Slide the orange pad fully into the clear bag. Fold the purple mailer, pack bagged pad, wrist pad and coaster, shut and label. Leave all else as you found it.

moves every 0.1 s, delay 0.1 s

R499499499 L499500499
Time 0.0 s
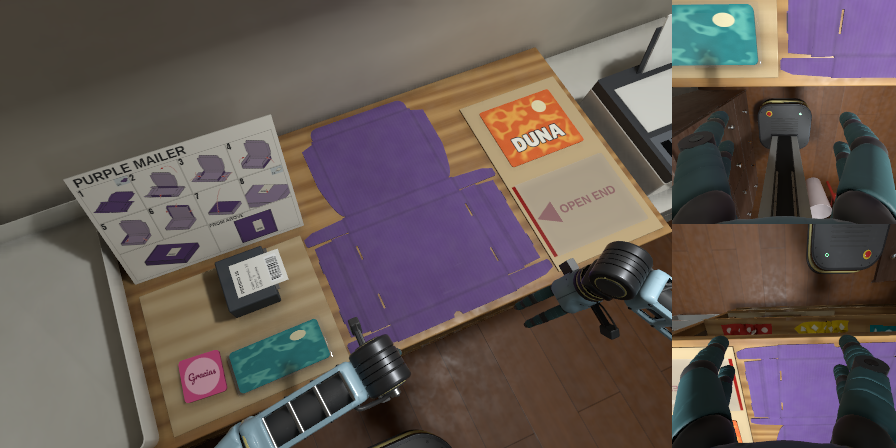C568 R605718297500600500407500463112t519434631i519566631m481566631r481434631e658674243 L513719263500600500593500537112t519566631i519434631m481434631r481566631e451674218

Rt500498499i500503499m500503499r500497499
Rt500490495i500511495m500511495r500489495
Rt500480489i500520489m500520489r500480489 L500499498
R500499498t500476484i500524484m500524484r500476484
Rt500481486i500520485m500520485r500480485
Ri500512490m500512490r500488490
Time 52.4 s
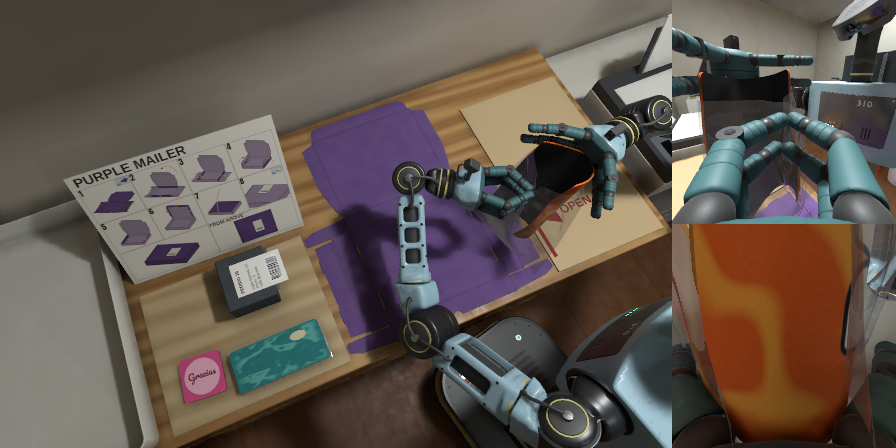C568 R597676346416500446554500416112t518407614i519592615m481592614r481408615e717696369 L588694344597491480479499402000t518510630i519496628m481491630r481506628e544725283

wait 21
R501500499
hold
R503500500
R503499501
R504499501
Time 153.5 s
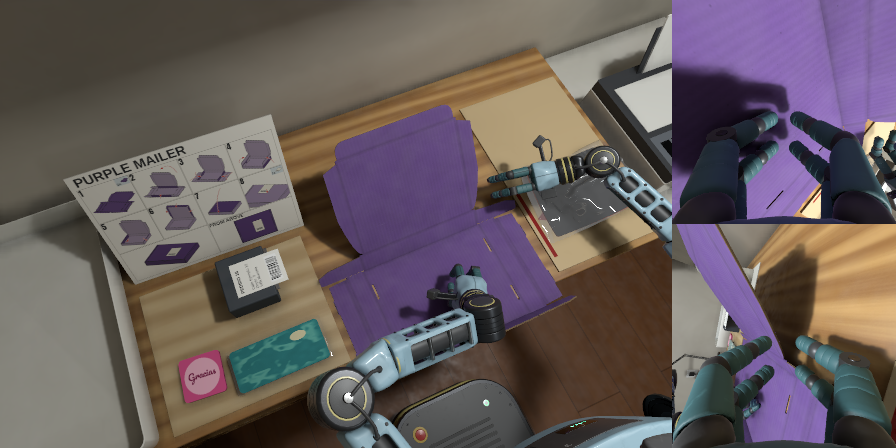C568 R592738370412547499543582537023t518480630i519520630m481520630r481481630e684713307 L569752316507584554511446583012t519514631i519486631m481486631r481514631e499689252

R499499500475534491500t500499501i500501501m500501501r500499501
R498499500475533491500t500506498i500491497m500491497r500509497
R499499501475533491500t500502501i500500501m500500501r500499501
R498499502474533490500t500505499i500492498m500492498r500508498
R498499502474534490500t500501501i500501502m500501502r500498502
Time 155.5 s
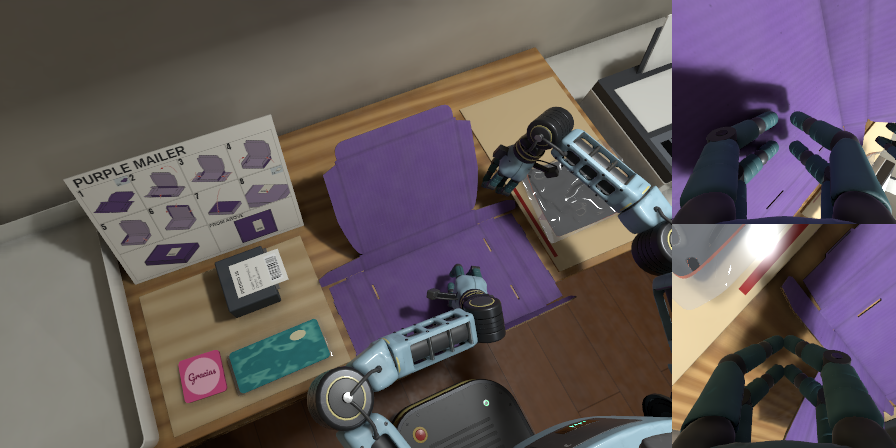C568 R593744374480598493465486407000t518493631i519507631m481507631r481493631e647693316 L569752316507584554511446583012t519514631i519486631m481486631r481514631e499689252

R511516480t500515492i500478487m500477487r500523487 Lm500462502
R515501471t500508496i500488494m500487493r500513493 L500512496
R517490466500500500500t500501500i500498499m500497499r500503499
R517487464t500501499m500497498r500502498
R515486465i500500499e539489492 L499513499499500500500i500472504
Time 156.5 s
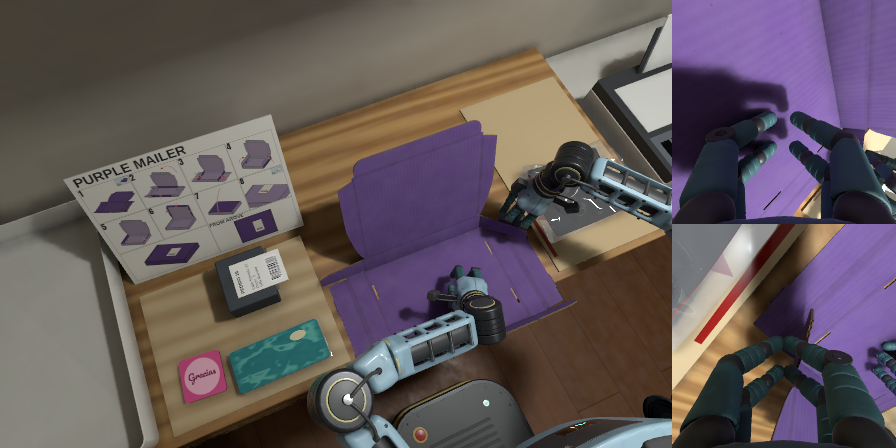C568 R600742352481598493462486408000t518493630i519506630m481506630r481493630e673690313 L569751315507584554511446583013t519514631i519485631m481484631r481514631e499689252

R465496478m500497499 Li500474504m500467503
R464501484 Li500474505m500467504
R466504488 Lm500468504
R471506493 Li500475505
R478506496
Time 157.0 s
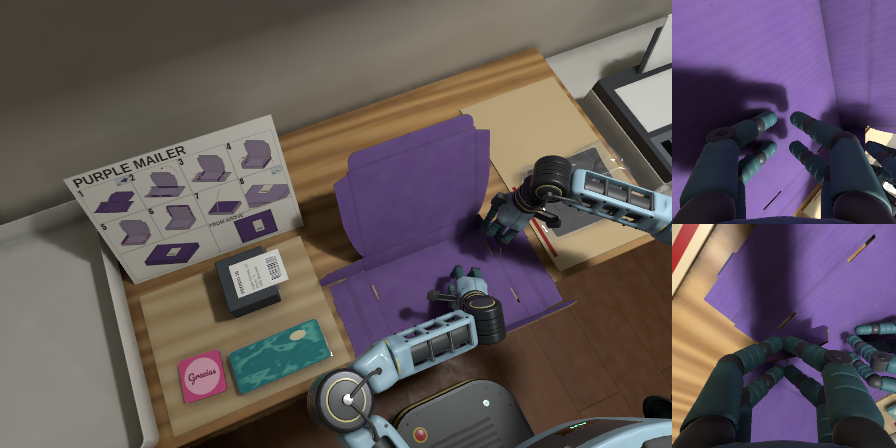C568 R586740343481598492463485408000t518493630i519506630m481507630r481493630e665689314 L569751315507584554511446583013t519514631i519485632m481484631r481514631e499689252

R487505498 L499512500m500469503
R496500500
R511491502
R523479505 Li500475504
R533466508 Lm500470504
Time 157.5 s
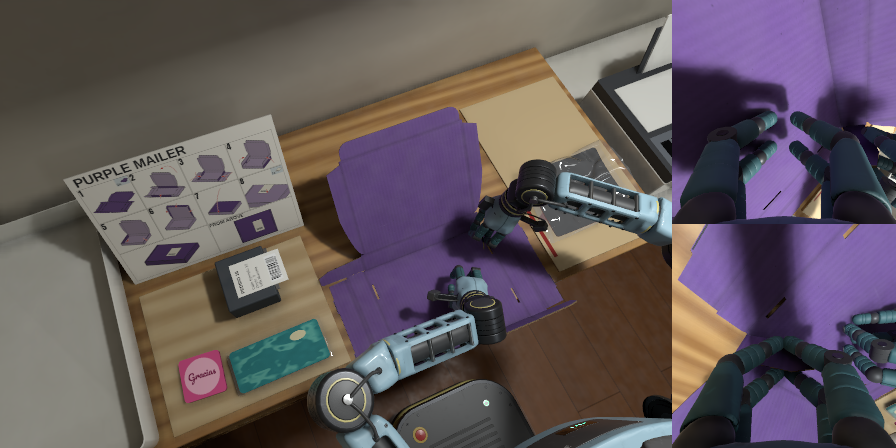C568 R581741342481598492463485408000t518493630i519506630m481507630r481493630e661689315 L569751315507584553511446584013t519514631i519485632m481484631r481514631e499689252

R534461510 Li500476504
R524469508 Lm500471504
hold
R504495502i500497499
Li500477503
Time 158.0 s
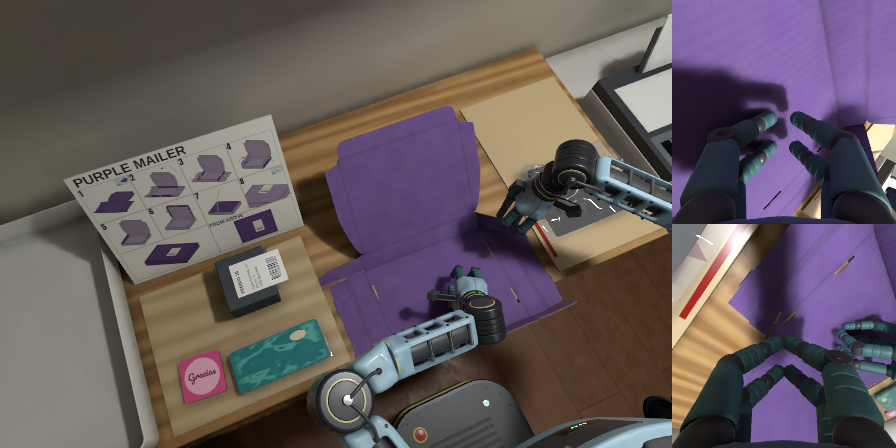C568 R593728345480598492463485408000t518493630i519506630m481507630r481493630e669685313 L569751315507584553511446584013t519514631i519485632m481484632r481514631e499689252

Lm500472503
hold
Li500478504m500473504
Lm500473504
R500501501 Li500478504
hold
Li500479504m500474504
R499501501
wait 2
R501501498501498501500 Lm500475504
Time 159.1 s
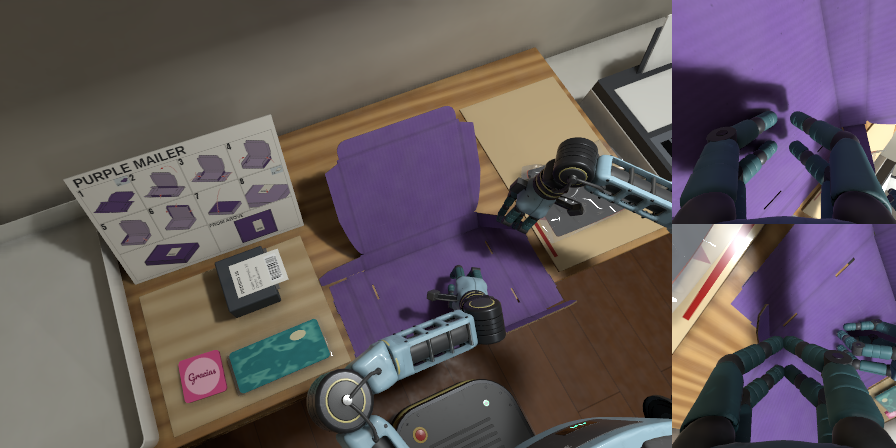C568 R593728345481598492463485408000t518493630i519506630m481507630r481493630e669685313 L569751315507584553511446584013t519514631i519485631m481485631r481514631e498689252

R510503486506489506500 Li500480504
R520505472511477513500
R527507462515469518500 Lm500475504
R530507457516465520500
R530508456517464520500 Lm500476504
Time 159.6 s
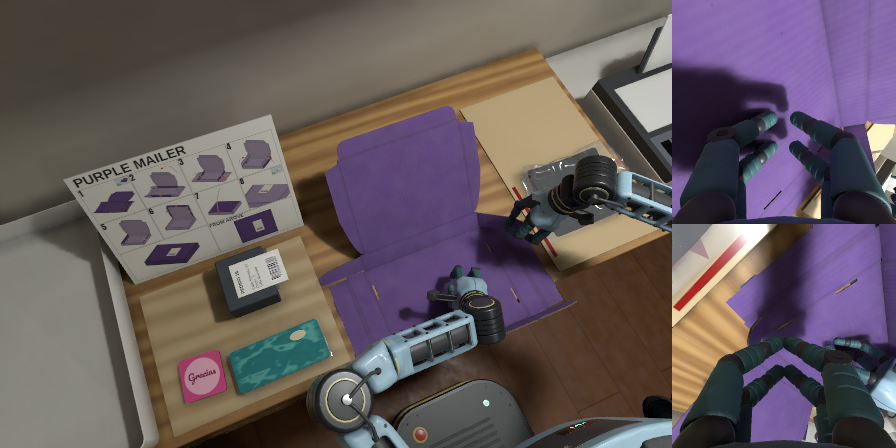C568 R598730338470595497484492402000t518493630i519506630m481507630r481493630e683689308 L569752315507584553511446584012t519514631i519485631m481485631r481514631e498689252

R530508456516464519500 Li500480504
R530508457516464519500
R530508457516464520500
R530509457517464520500 Lm500477504
R529509458517464520500 Li500481503
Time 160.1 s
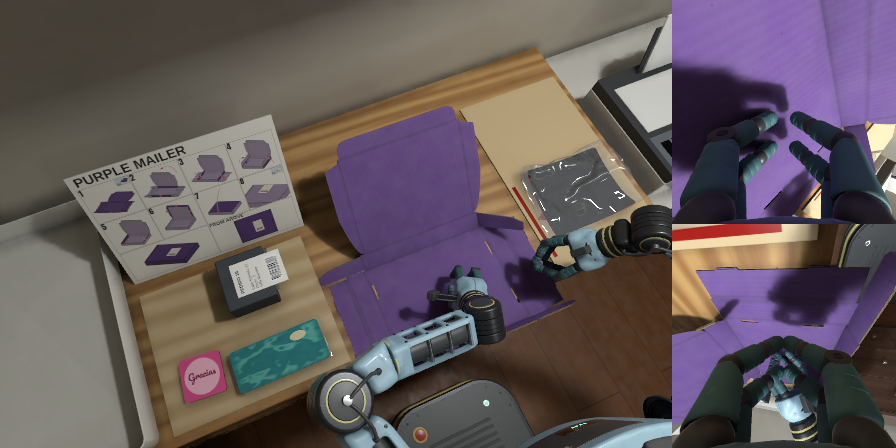C568 R610733320445583498534520408000t518493630i519506630m481507630r481493630e708697288 L569752315507584553511446584012t519514631i519485631m481485631r481514631e498689252

R529508458517464520500e528511436 Le501504502
R529508459516464520500i500496499 L499512500
R528508459516464521500t500503500 Li500481504
R527511461516465520500 L499512500
R521518469513470517500t500503499
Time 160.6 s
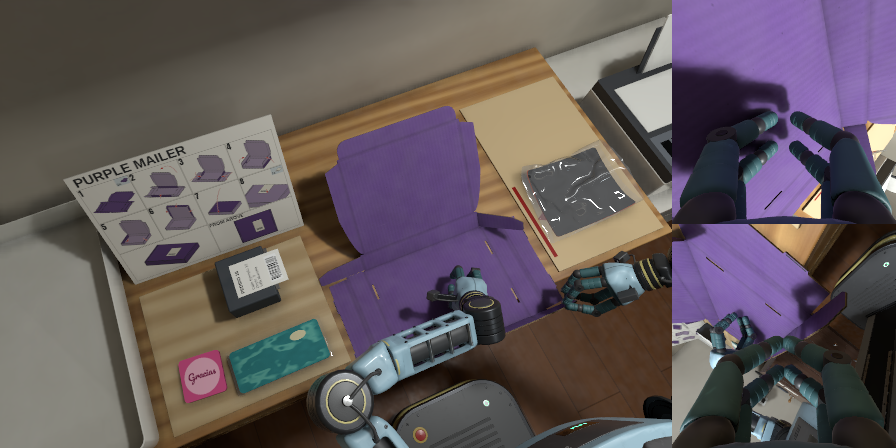C568 R623736301427567484562554444000t518493631i519506630m481507630r481493630e720702261 L569752315508584553511446584012t519514631i519486631m481486631r481514631e498689252

R515526479510478512500
R506533493505487505500e500503501 L499513500
R499534505502495498500t500502499e498501516 Lm500477505
R491523519500501489500
R485509529500505481500i500497498
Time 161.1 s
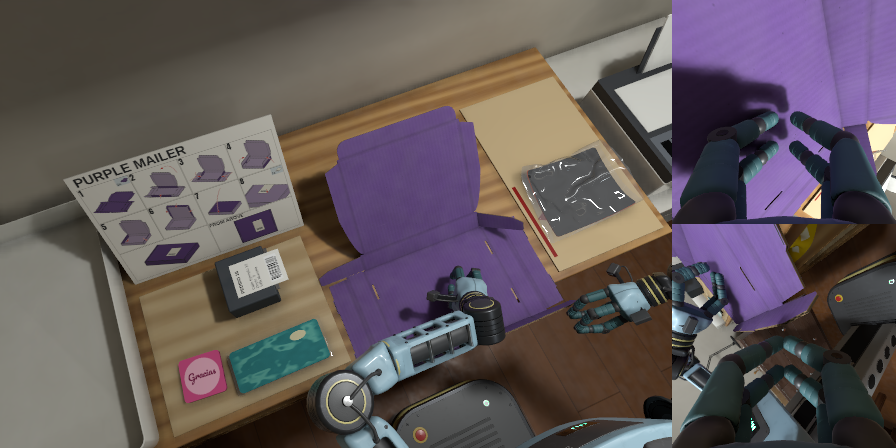C568 R628746293424558470565570472000t518493631i519506631m481507630r481493630e721704254 L569752315507584553511446583011t519514631i519487631m481486631r481514631e498689252

R479498535502508474500
R475493537504510470500 Li500479504m500475505
R473493537505510470500
R472494537506509472500 Li500478504
R467495532508508472500e452484566
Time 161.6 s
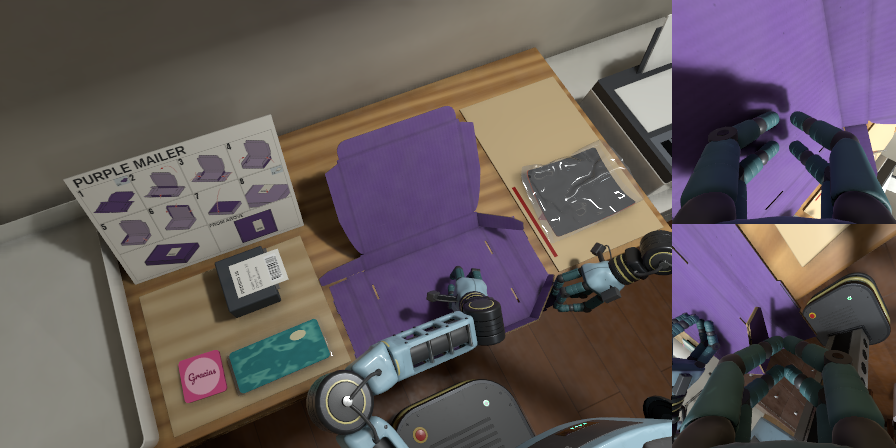C568 R621748306447582478583544466000t518493631i519506630m481507630r481493630e715700278 L569752315508584553511446583011t519514631i519487631m481487631r481514631e498689251

R462494524509507473500e443479563 Lm500474505
R458494512508505479500
R457496500506503488500
R460499490 Li500477505
R464501484
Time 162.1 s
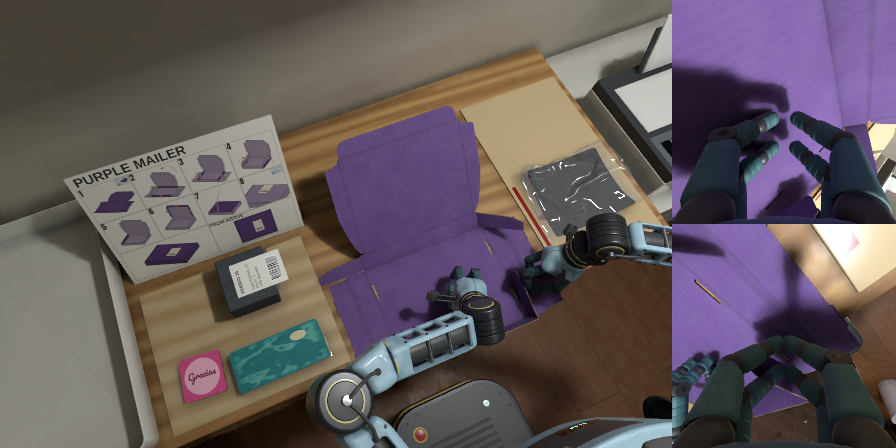C568 R606746315476597490590518461000t518493631i519506630m481507630r481494630e693693303 L569752315508584553511446584011t519514631i519487631m481487631r481514631e498689252

R470502482 Lm500473505
R477502483500500500500 Li500476505
R486502488
R495500496
R506495506
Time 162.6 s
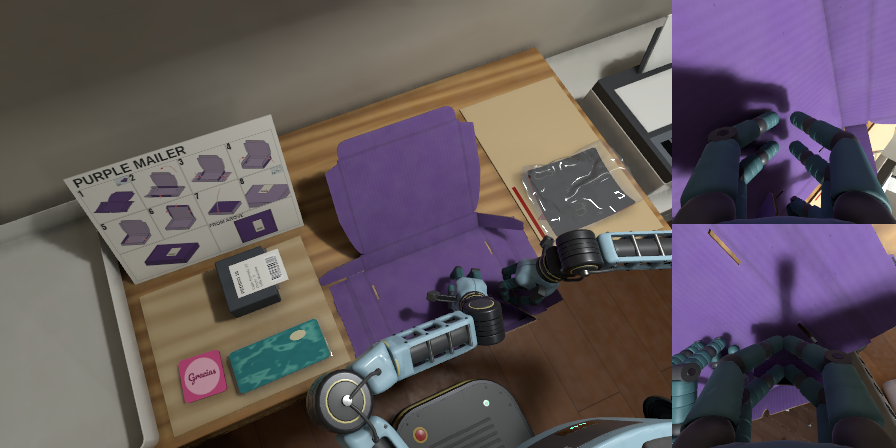C568 R595746309478597491590517461000t518493631i519506630m481507630r481494630e683691309 L569752315508584553511446584011t519514631i519487631m481487631r481514631e498689252

R516487515 Li500476504
R527473520 Li500475504m500472504
R531463520
R524469514
R513483508
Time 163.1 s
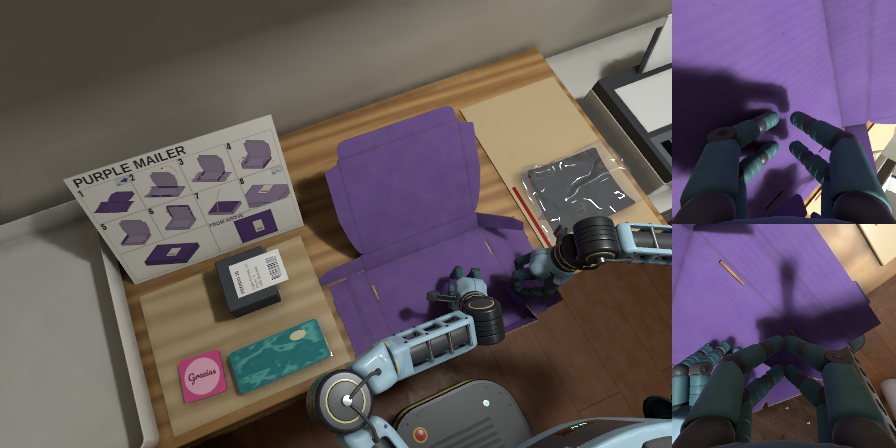C568 R602739314477597491590518461000t518493631i519506630m481507631r481494630e689691305 L569752315508584553511446583011t519514631i519487631m481486631r481514631e498689252

hold
hold
Li500475504
Lm500472505
hold
